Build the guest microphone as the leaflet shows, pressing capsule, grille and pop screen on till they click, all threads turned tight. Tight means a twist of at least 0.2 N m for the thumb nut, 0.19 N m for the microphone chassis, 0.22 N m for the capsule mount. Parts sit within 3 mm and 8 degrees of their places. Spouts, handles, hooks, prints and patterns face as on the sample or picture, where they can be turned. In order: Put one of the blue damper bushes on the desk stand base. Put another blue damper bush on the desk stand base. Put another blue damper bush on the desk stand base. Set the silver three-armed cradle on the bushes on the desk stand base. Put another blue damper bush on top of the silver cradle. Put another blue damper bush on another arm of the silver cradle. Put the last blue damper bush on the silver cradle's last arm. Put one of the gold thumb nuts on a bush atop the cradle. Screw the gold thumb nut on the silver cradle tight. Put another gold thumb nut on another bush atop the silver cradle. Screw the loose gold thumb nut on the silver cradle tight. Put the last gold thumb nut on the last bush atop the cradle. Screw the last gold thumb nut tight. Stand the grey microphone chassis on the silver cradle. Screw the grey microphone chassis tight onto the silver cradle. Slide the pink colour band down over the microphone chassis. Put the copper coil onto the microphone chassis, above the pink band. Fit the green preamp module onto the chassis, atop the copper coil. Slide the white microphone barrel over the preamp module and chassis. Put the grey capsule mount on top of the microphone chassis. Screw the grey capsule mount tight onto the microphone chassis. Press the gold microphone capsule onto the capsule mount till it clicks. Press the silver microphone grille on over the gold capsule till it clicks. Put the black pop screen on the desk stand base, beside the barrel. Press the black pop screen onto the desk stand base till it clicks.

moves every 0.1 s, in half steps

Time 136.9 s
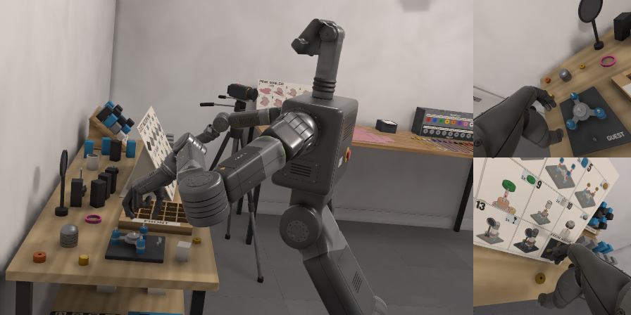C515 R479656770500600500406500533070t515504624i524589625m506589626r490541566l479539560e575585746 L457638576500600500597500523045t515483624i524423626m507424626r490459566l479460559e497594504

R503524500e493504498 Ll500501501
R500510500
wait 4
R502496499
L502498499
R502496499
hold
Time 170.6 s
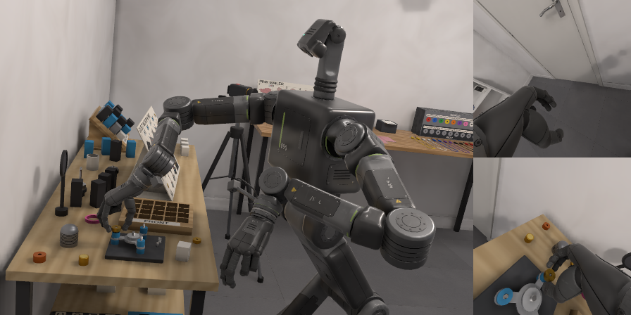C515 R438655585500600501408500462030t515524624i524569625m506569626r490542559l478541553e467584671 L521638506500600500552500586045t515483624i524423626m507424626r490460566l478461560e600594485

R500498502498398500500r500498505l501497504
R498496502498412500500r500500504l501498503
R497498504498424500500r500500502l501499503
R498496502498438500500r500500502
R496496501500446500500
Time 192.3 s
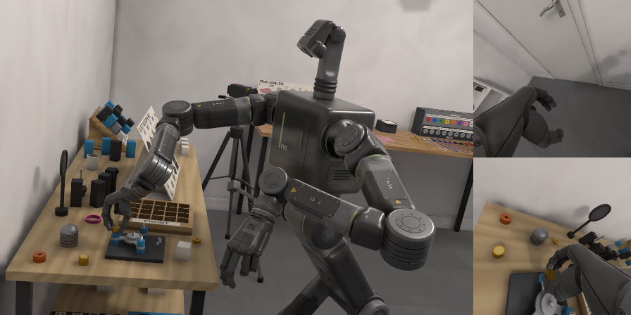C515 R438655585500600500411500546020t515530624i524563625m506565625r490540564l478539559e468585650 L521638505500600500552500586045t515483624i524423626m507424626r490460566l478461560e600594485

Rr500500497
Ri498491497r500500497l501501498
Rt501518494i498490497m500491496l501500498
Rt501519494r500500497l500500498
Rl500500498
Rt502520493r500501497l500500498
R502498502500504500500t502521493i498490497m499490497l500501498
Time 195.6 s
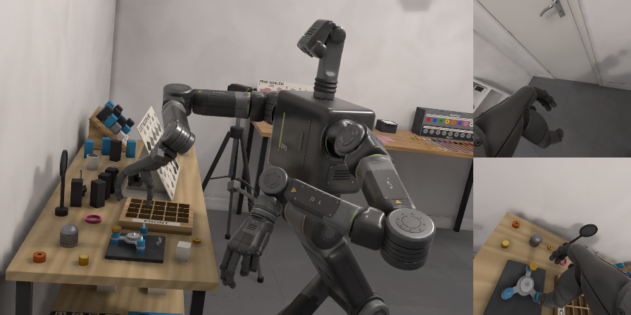C515 R449633590500600500401500514071t515504625i524589626m506590625r490540566l479539559e465573662 L521638506500600500552500586045t515483624i524423626m507424626r490460566l478461560e600594485

R557484524500422500500e503478583
R557490524500422498500e507480584
R557494524498424498500e511482584
R557500526498424498500
R557500526500422500500
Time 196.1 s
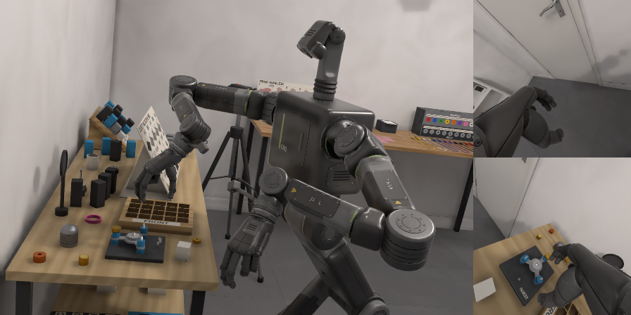C515 R464631596500600500415500447071t515504625i524589626m506590626r490540566l479539559e467568684 L521638506500600500552500586045t515483624i524423626m507424626r490460566l478461560e600595485

R557504526500424500500
R557506526500424500500e525494570
R555508524500422498500e524488560
R553508524500422498500e521482549
R555512524500422498500e517482537
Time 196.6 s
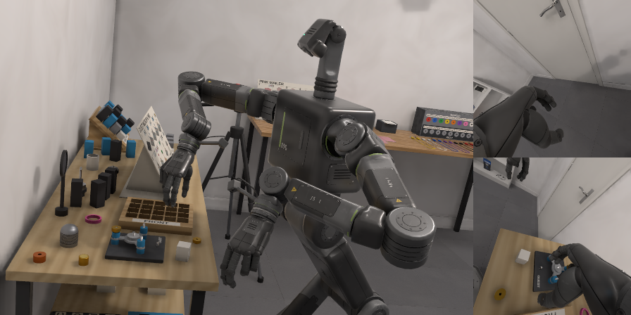C515 R479634602500600501469500405071t515504625i524589626m506590626r490540566l479539559e473566700 L521638506500600500552500586045t515483624i524423626m507424626r490460566l478461560e600594485

R555516524500422500500e511480522
R552518521498424500500
R550524521500424498500
R546526520500422500500
R540538518500422500500
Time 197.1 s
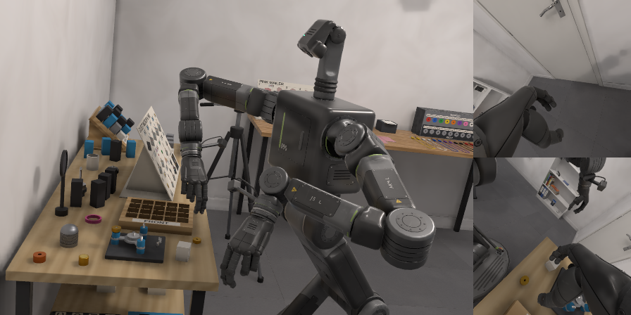C515 R492640608500600500537500407071t515504625i524589626m506590626r490540566l479539559e474563702 L521638506500600500552500586045t515483624i524423626m507424626r490460566l478461560e600594485

R532548515500422500500
R519554509500422500500
R508556503500420500500
R502550500500420500500e477538430
R500542500500424500500e481530433
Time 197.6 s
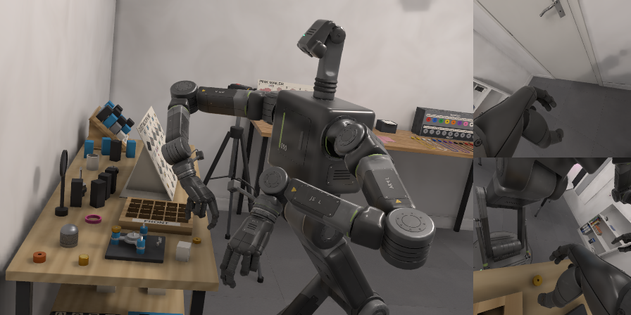C515 R496653609500600500588500453071t515504625i524589626m506590626r490540566l479539559e469574690 L521638506500600500552500586045t515483624i524423626m507424626r490460566l478461560e600594485

R500534502500436500500e486524442
R500526502500454500500e492522456
R500518502500474500500e495510475
R500512502
R500510502
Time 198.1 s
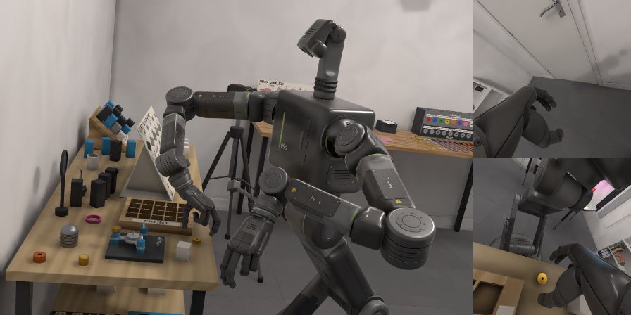C515 R496659609500600500598500479071t515504625i524589626m506590626r490540566l479539559e467579680 L521638506500600500552500586045t515483624i524423626m507424626r490460566l478461560e600594485

R500508502
R500504502
hold
hold
hold
R500512502t500504500i500495500m500494500
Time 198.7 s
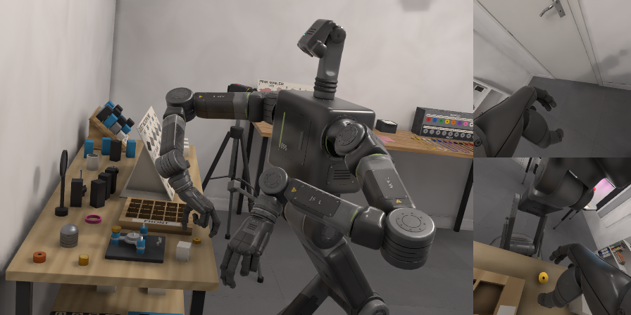C515 R496660609500600500598500479071t515504625i524589626m506590626r490540566l479539559e467579680 L521638506500600500552500586045t515483624i524423626m507424626r490460566l478461560e600594485

R500524502t500510500i500489500m500489500
R500530502t500511500i500489500m500488500
R500526502t500510500i500488500m500488500
R500522502t500510500i500488500m500487500
R500514500t500509500i500487500m500487500
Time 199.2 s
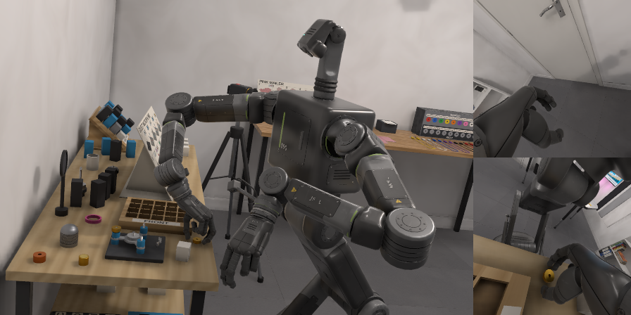C515 R496667609500600500598500479035t515520625i524570626m506569626r490540566l479539559e468584679 L521638506500600500552500586045t515483624i524423626m507424626r490460566l478461560e600594485

Rt500510500i500488500m500488500
Rt500511500i500494500m500494500
Rt500502499m500498499
Rt500505498i499496498m500496498r500500499l500500499
Rt501509497i499493498m499493497r500500497l501500497
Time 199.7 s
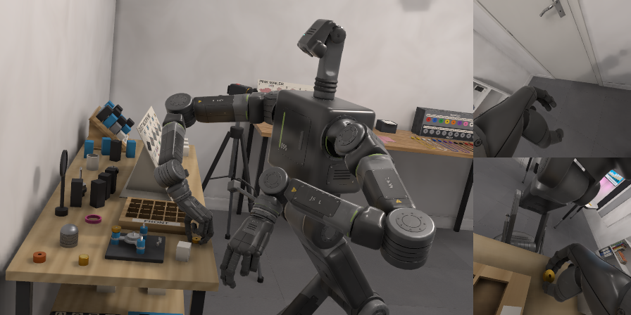C515 R496667609500600500598500479020t515526624i524562625m506561625r490540565l478539559e468584678 L521638506500600500552500586045t515483624i524423626m507424626r490460566l478461560e600594485

Rt501512497
Rt501513497i499493498m500494498r500500497l501501497
Rr500500497l501501497
hold
Rr500500497l500500498
hold
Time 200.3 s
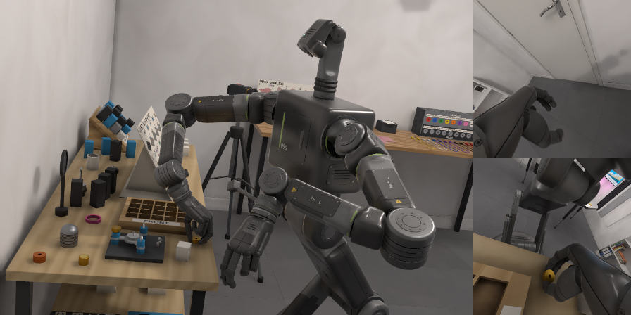C515 R496667609500600500598500479019t515527624i524561625m507560625r490540560l479540554e468584678 L521638506500600500552500586045t515483624i524423626m507424626r490460566l478461560e600594485

Rr500501497l500500498
R500496502
R496482501
R486464498r500501499l500501499e495476503
R461450491500504500500e494466499
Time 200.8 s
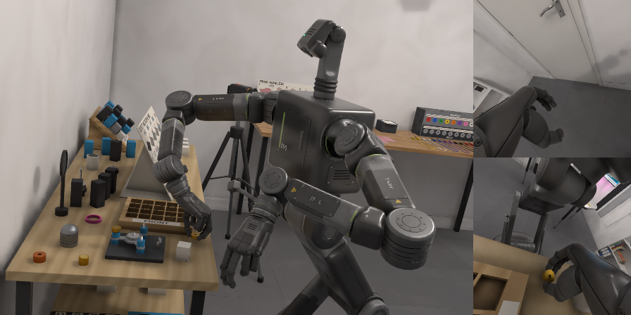C515 R493663609500600500598500479019t515527624i524561625m507560625r490541557l478540552e467582679 L521638506500600500552500586045t515483624i524423626m507424626r490460566l478461560e600594485

R438446483500508500500
R420448477500512500500r500501499l500501499
R411454476500516500500
R405458475500518502500e495486479
R405462475500518502500e495486475
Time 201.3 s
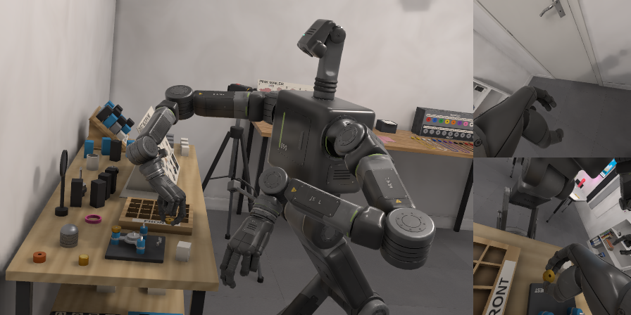C515 R474652603500600500595500468019t515527624i524561625m507560625r490542556l478542551e466577677 L521638506500600500552500586045t515483624i524423626m507424626r490460566l478461560e600594485

R412466476500518500500e496488471
R418472479500518500500e496494469
R443490486500514502500e497500477
R469506494500510502500
R488516498500506500500
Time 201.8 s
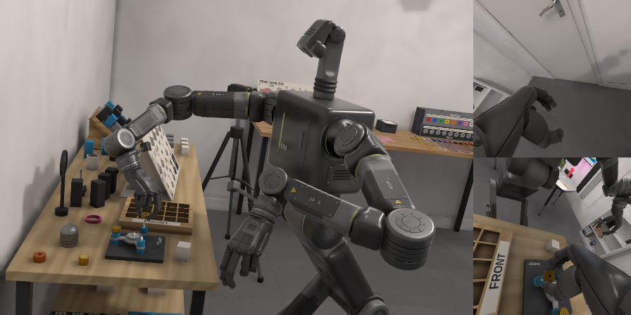C515 R456648598500600500589500455019t515527624i524561625m507560625r490542556l478542551e465576670 L521638506500600500552500586045t515483624i524423626m507424626r490460566l478461560e600594485

R496514501
R502508502500500502500
hold
hold
hold
Re502510502
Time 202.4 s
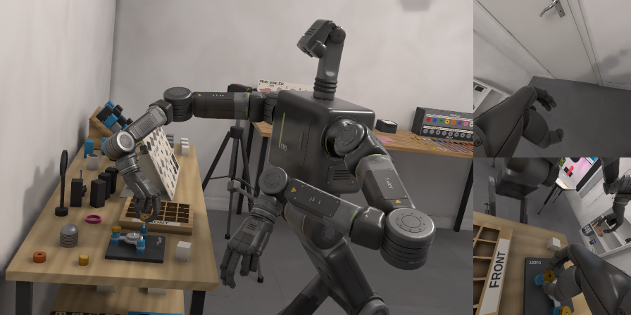C515 R456650598500600500589500454019t515527624i524561625m507560625r490542556l478542551e466577670 L521638506500600500552500586045t515483624i524423626m507424626r490460566l478461560e600594485

Re505528509
Re507544509
R502500502e509550507
Re511550506
Re514552504
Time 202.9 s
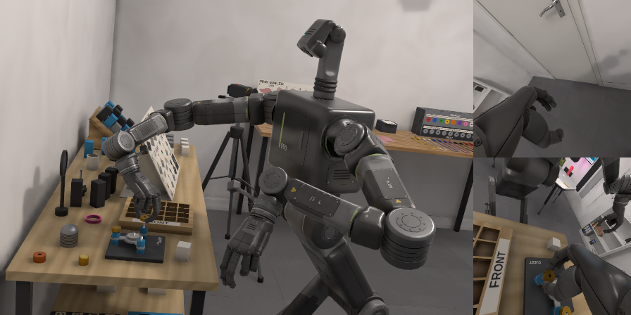C515 R456650598500600500589500455019t515527624i524561625m507560625r490542556l478542551e467587672 L521638506500600500552500586045t515483624i524423626m507424626r490460566l478461560e600594485

Re514550500
Re517550496
Re517550492
Re519550491
Re520550487
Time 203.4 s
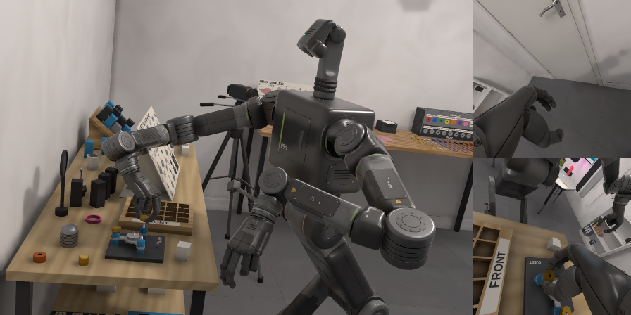C515 R456650598500600500589500454019t515527624i524561625m507560625r490542556l478542551e472600671 L521638506500600500552500586045t515483624i524423626m507424626r490460566l478461560e600594485

Re521548483
Re523546481
R502498502500500500500e521538481
Re514522488
hold
